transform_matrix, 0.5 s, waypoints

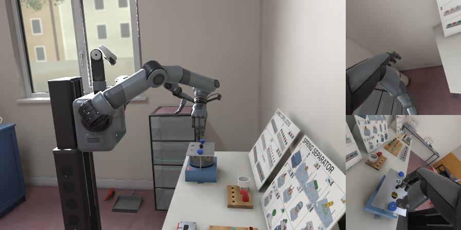R 527 9 199, 1 -3 -100, -26 -97 2, 33, tips 17 22 123, 26 72 125, 6 71 125, -13 40 67. L 461 386 213, 0 0 -100, -91 -40 0, 96, tips 17 32 109, 31 -126 110, 6 -127 111, -20 -126 107. Base. Camera 479 -1294 573, -7 97 -22, 100 6 -5
right matrix: 0.966 -0.259 0.006 0.527 -0.258 -0.966 -0.027 0.009 0.012 0.024 -1.000 0.199; gripper: 0.033; thumb: 0.017 0.022 0.123; index: 0.026 0.072 0.125; middle: 0.006 0.071 0.125; ring: -0.013 0.040 0.067
left matrix: 0.404 -0.915 0.004 0.461 -0.915 -0.404 0.002 0.386 0.000 -0.004 -1.000 0.213; gripper: 0.096; thumb: 0.017 0.032 0.109; index: 0.031 -0.126 0.110; middle: 0.006 -0.127 0.111; ring: -0.020 -0.126 0.107
base: 0.000 0.000 0.000

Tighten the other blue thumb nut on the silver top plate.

right matrix: 0.743 0.668 0.025 0.523 0.669 -0.743 -0.018 -0.017 0.006 0.030 -1.000 0.209; gripper: 0.032; thumb: 0.017 0.023 0.123; index: 0.026 0.071 0.125; middle: 0.006 0.071 0.124
left matrix: 0.394 -0.919 0.005 0.462 -0.919 -0.394 0.004 0.386 -0.002 -0.006 -1.000 0.213; thumb: 0.017 0.032 0.110; index: 0.031 -0.125 0.110; middle: 0.006 -0.127 0.112
